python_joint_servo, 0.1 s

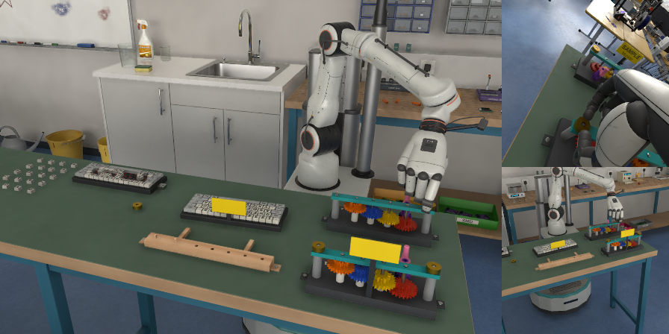R joints -51 2 108 -56 66 60, 477 354 944, 0 1 -100, 99 -16 0, 9, tips 22 45 154, 27 86 156, 9 64 89, -15 61 79, -31 59 72. Torso joints 361. Base. Camera 1560 251 1513, -86 -30 -41, -32 95 0
arm.servo_j([-0.894, 0.028, 1.881, -0.985, 1.152, 1.053])
arm.gripper.move(0.009)
arm.move_thumb(0.022, 0.045, 0.154)
arm.move_index(0.027, 0.086, 0.156)
arm.move_middle(0.009, 0.064, 0.089)
arm.move_ring(-0.015, 0.061, 0.079)
arm.move_little(-0.031, 0.059, 0.072)
torso.move(0.361)
base.move(0.000, 0.000, 0.000)

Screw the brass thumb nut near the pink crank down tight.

arm.servo_j([-0.929, 0.095, 1.805, -1.063, 1.330, 1.167])
arm.gripper.move(0.000)
arm.move_thumb(0.032, 0.062, 0.147)
arm.move_index(0.028, 0.071, 0.148)
arm.move_ring(-0.015, 0.062, 0.079)
arm.move_little(-0.030, 0.059, 0.073)
